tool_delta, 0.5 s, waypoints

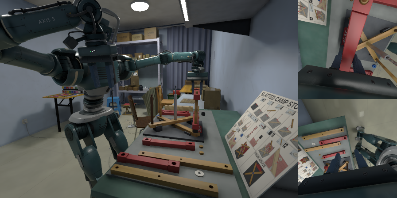R -152 39 483, 4 98 19, -96 -2 28, 43. L 280 136 841, 0 100 0, -95 0 31, 31. Base. Camera 375, -1 19 98, 100 3 0

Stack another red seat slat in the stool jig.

R500500500 L500500573500500500469 B500500500
